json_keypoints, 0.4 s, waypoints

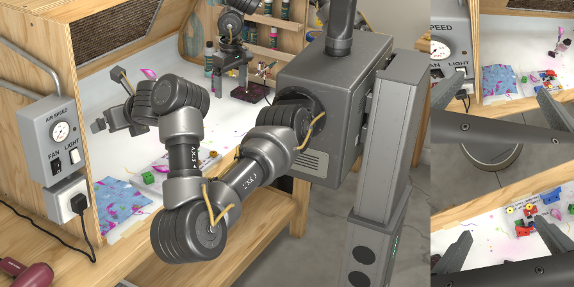R 388 -93 275, 0 0 -100, 24 97 0, 94. L 395 409 412, 73 -38 -57, -46 -89 0, 110. Base. Camera -316 1232 1025, 42 -73 -53, -87 -49 -1
{"right": {"points": [387.8, -92.8, 394.8, 373.6, -148.2, 274.8, 401.5, -37.2, 274.8]}, "left": {"points": [307.2, 454.4, 480.4, 364.7, 351.3, 412.0, 424.7, 466.6, 412.0]}, "base": [0.0, 0.0, 0.000]}

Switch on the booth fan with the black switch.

{"right": {"points": [435.5, -71.6, 354.4, 401.0, -89.2, 234.3, 470.9, -53.9, 234.6]}, "left": {"points": [307.4, 501.2, 406.1, 368.8, 404.3, 337.8, 422.1, 508.5, 338.2]}, "base": [0.0, 0.0, -0.001]}
